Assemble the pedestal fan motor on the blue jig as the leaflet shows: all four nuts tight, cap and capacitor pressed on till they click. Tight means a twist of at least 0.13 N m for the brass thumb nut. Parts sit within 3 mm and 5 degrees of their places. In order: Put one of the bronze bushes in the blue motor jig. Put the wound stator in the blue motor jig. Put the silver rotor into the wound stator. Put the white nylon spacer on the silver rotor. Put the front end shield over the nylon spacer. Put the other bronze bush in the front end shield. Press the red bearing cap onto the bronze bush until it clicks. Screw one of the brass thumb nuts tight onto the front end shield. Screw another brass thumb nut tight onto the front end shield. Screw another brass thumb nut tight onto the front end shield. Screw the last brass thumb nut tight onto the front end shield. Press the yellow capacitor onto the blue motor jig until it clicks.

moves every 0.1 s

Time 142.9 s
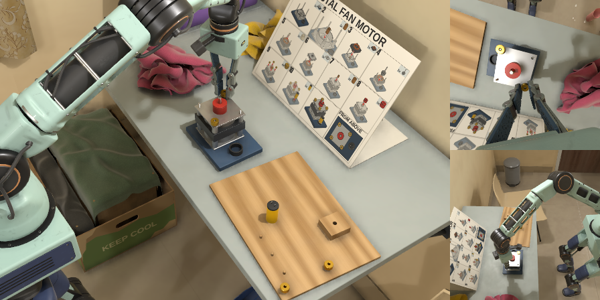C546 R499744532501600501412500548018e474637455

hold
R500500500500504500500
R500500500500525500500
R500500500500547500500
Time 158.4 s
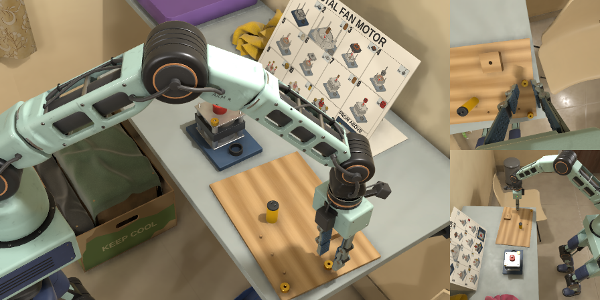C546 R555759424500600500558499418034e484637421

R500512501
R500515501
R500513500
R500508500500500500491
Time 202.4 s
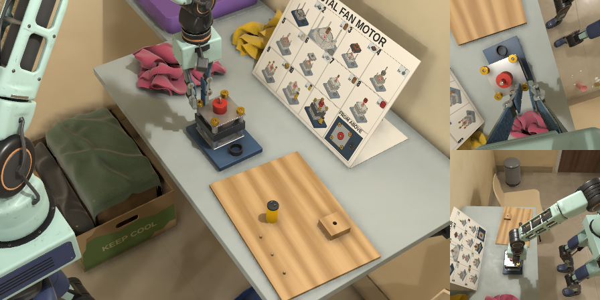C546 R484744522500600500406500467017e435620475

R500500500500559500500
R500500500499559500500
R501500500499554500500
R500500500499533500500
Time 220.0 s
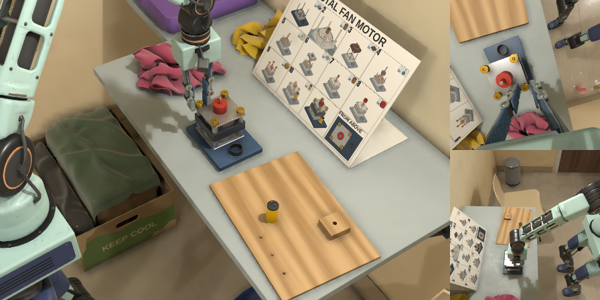C546 R484744522501600500417501444028e433620476

R500499500500441500500
R500500500500442500500
R500500500500441500500
R501500500500441500500
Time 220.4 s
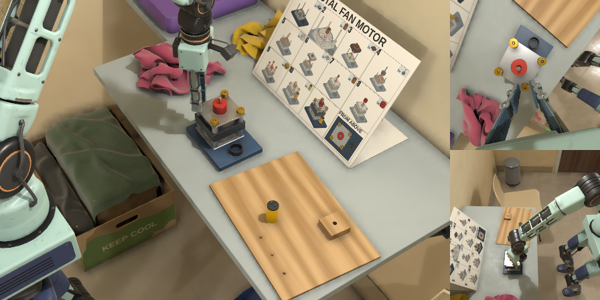C546 R484744522501600500492500400028e439619471

R500500500500441501500
R500500500499441500500
R500500499500441500500
R500500500500442500500
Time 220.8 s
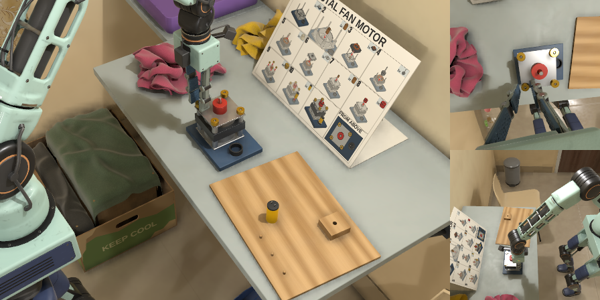C546 R484744522501600500572500431028e446618466

R501500500500442500500
R500500500500441500500
R500500500500442500500
R500500500500442500500
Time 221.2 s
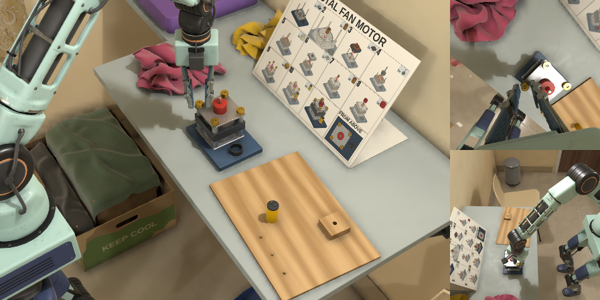C546 R484744522501600500599499513028e453619461

R500500500500441500500
R500500500500441500500
R500501500499441500500
R500500500500441500500
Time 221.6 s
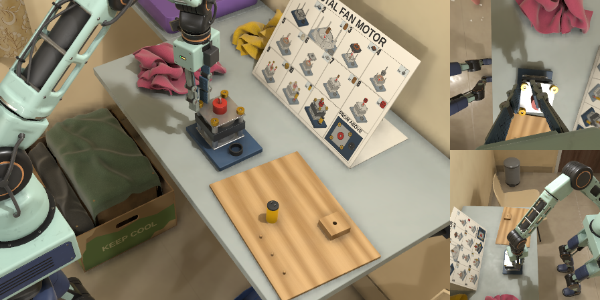C546 R484744523501600500552499586028e459621456

R500500500500442500500
R500500500500441500500
R500500501500441500500
R500501500500442500500
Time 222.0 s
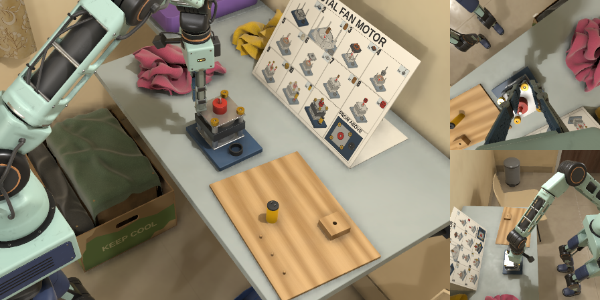C546 R484744523501600501466500594028e466625451

R500500500500448500500
R499500500500454500500
R500500500500466500500
R500501499500479500472
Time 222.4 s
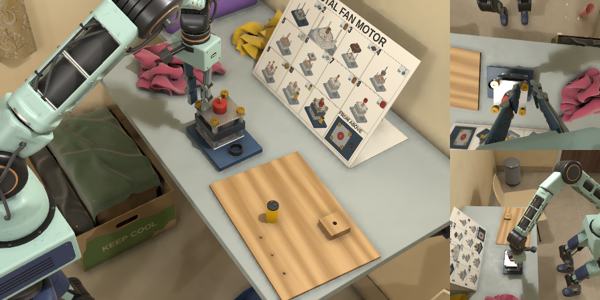C546 R484744523501600501418500558028e471628448

R500500500500491500500
hold
hold
hold
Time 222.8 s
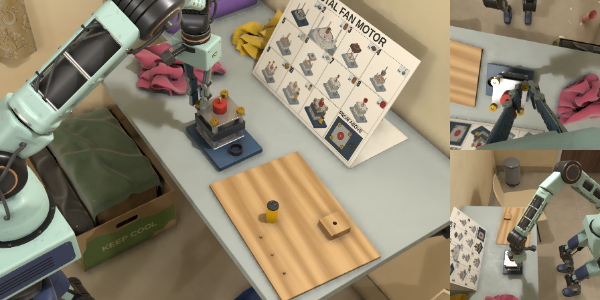C546 R484744523501600501416500554018e472628447

hold
R500500500500504500500
R500500500500522500500
R500500500500542500500
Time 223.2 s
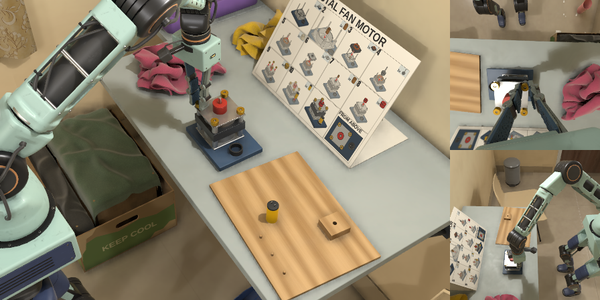C546 R484744523501600501430500572018e471628448

R500500500500554500500
R500500500500558500500
R500500500500559500500
R500500500500559500500
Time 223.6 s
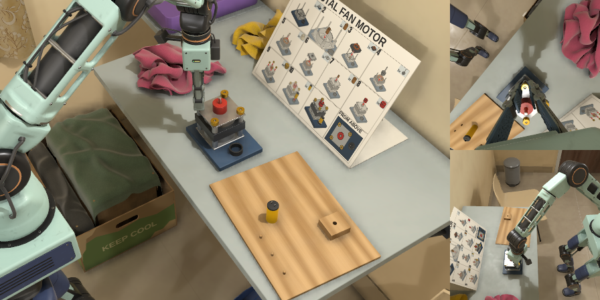C546 R484744523500600500510500599018e464624453

R500500500500558500500
R500500500500559500500
R500500500500559500500
R500500500500558500500
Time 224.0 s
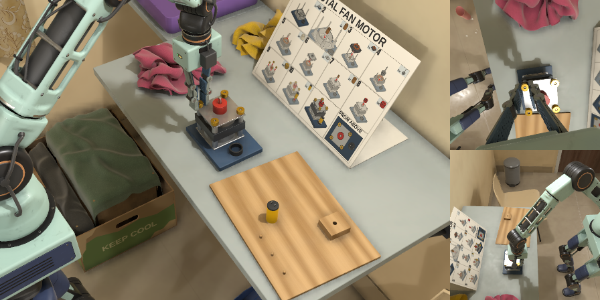C546 R484744522500600501584500555018e457621458

R500500500499558500500
R500500500499559500500
R500500500500559500500
R500500500500559500500
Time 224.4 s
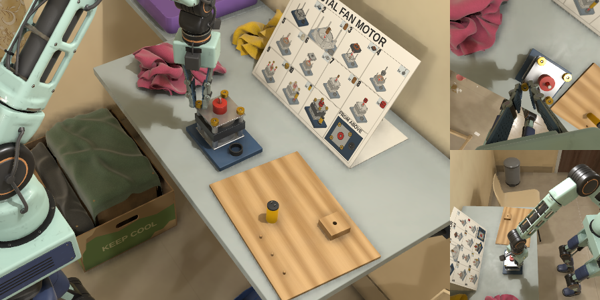C546 R484744522500600500595500469018e451619463

R500500500500559500500
R500500500500559500500
R500500500499558500500
R500500500499558500500
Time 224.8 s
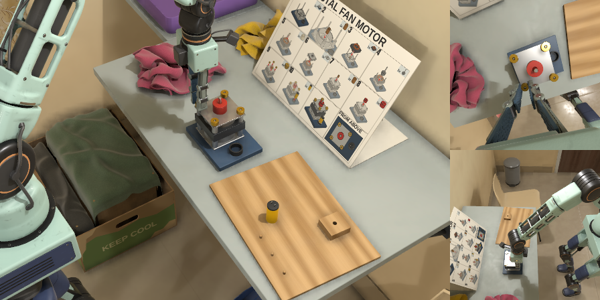C546 R484744522500600500536500407018e444619468

R500500500500559500500
R500500500500559499500
R500500500500558499500
R500500500500559500500
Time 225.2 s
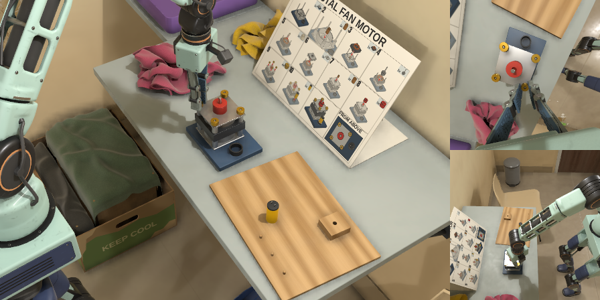C546 R484745522500600500450500413018e438619473

R500500500500559500500
R500500500500559500500
R500500500499559500500
R500500500499559500500
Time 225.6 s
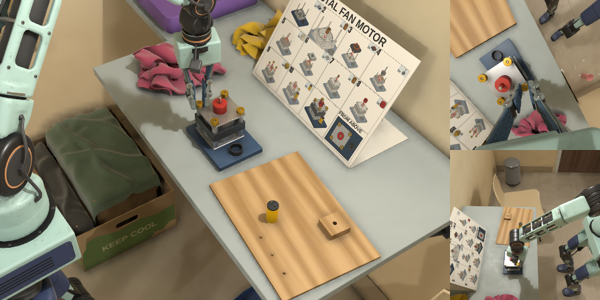C546 R484745522500600500401500484018e431621478

R500500500499559500500
R500500500500559499500
R500500500500557499500
R500500500500552500500
